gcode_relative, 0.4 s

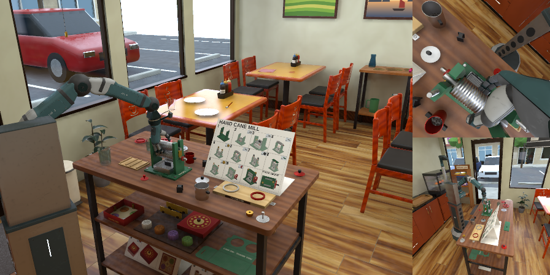R 22 -665 147, 18 -65 -74, -25 70 -67, 56, tips 15 11 125, 24 82 125, 6 82 125. Base. Camera -1565 193 878, 76 -54 -36, -58 -81 -2

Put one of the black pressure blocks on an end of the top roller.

G91 G1 X-6.6 Y26.5 Z20.5 A0.1 B0.0 C-0.5 S45.6
M100 (thumb) 0.1 5.2 0.2
M100 (index) 0.0 -6.2 -0.2
M100 (middle) -0.1 -5.9 -0.3
